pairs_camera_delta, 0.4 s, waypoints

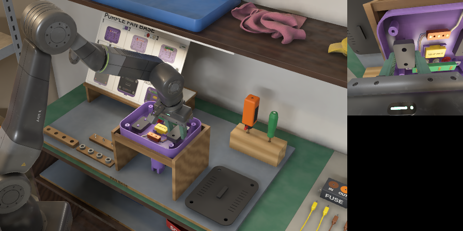R 11 52 1426, 12 67 73, -82 -35 46, 39. Camera 1908, -1 -79 -61

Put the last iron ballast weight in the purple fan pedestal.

position x=+0 y=+2 z=+2 rotation rx=+0.1 ry=+0.0 rz=-0.1 grip=-11
